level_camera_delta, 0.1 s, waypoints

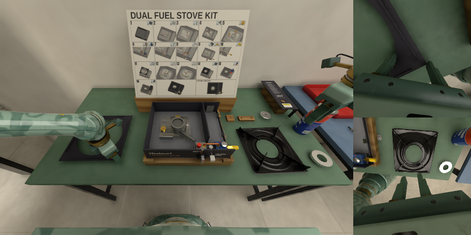R 418 292 242, 1 100 0, 94 -1 33, 27. L -274 519 230, 0 100 -1, 72 -1 -70, 76. Base. Head 0 50. Camera 545, 0 76 64, 100 0 0

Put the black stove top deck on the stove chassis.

R500500500500501500500 L500473499501499501490 B500500500 E501501
